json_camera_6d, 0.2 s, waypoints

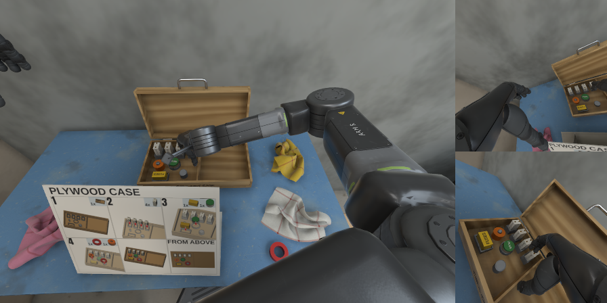R -142 11 665, -7 54 84, -56 -72 42, 72, tips 15 3 124, 24 90 125, 7 90 125, -10 40 66, -21 39 60. L -353 -116 291, 0 63 77, 37 72 -59, 96, tips 15 12 123, 21 -106 124, 4 -106 125, -13 -107 122, -28 -104 102. Base. Head -22 50. Camera 648, 1 -63 -77
{"right": {"position": [-0.142, 0.011, 0.665], "rotation": [-0.826, 0.436, -0.358, -0.559, -0.717, 0.417], "gripper": 0.072, "thumb": [0.015, 0.003, 0.124], "index": [0.024, 0.090, 0.125], "middle": [0.007, 0.090, 0.125], "ring": [-0.010, 0.040, 0.066], "little": [-0.021, 0.039, 0.060]}, "left": {"position": [-0.353, -0.116, 0.291], "rotation": [0.927, -0.289, 0.238, 0.375, 0.717, -0.588], "gripper": 0.096, "thumb": [0.015, 0.012, 0.123], "index": [0.021, -0.106, 0.124], "middle": [0.004, -0.106, 0.125], "ring": [-0.013, -0.107, 0.122], "little": [-0.028, -0.104, 0.102]}, "base": [0.000, 0.000, 0.000], "head": [-0.384, 0.872]}

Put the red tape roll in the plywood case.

{"right": {"position": [-0.089, 0.012, 0.662], "rotation": [-0.876, 0.372, -0.307, -0.479, -0.744, 0.466], "gripper": 0.072, "thumb": [0.015, 0.003, 0.124], "index": [0.024, 0.090, 0.125], "middle": [0.007, 0.090, 0.125], "ring": [-0.010, 0.040, 0.066], "little": [-0.021, 0.039, 0.060]}, "left": {"position": [-0.353, -0.116, 0.290], "rotation": [0.927, -0.289, 0.239, 0.375, 0.716, -0.589], "gripper": 0.096, "thumb": [0.015, 0.012, 0.123], "index": [0.021, -0.106, 0.124], "middle": [0.004, -0.106, 0.125], "ring": [-0.013, -0.107, 0.122], "little": [-0.028, -0.104, 0.102]}, "base": [0.000, 0.000, 0.000], "head": [-0.384, 0.872]}
